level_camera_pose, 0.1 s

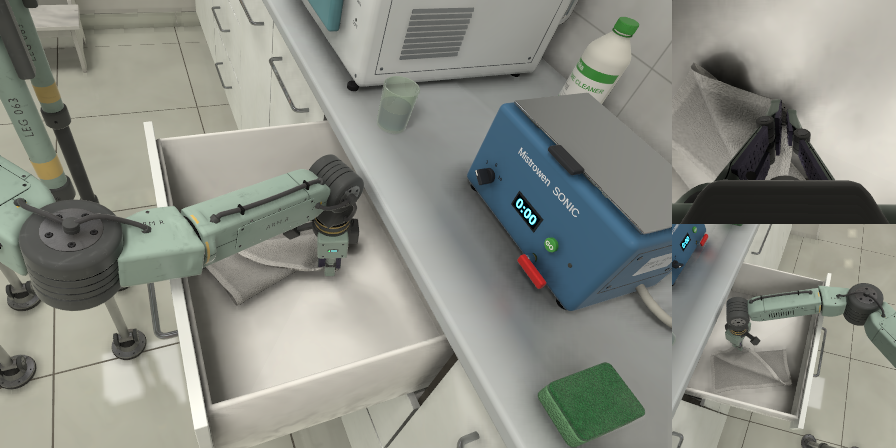R 92 732 529, 10 99 8, 7 7 -100, 5. Camera 1380, 11 75 65, 99 -14 0
R523683382510599508507507400005

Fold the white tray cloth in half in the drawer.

R523681383512599510509509401000
